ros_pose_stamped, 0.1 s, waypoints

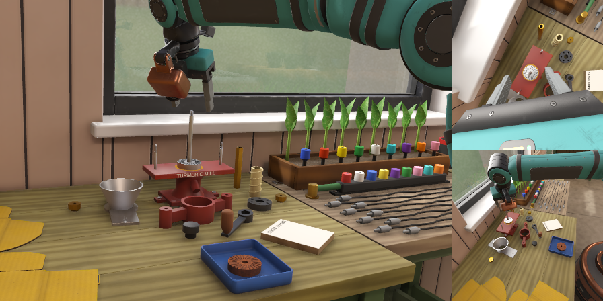R 848 250 221, 31 -28 -91, -67 -75 0, 71. Camera -184 552 372, 91 -34 -23, -34 -94 7
pose: {position: {x: 0.8483, y: 0.2500, z: 0.2208}, orientation: {x: 0.913, y: -0.347, z: 0.201, w: 0.077}}
gripper: {position: 0.0708}

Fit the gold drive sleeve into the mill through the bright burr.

pose: {position: {x: 0.8600, y: 0.2251, z: 0.2312}, orientation: {x: 0.929, y: -0.328, z: 0.162, w: 0.057}}
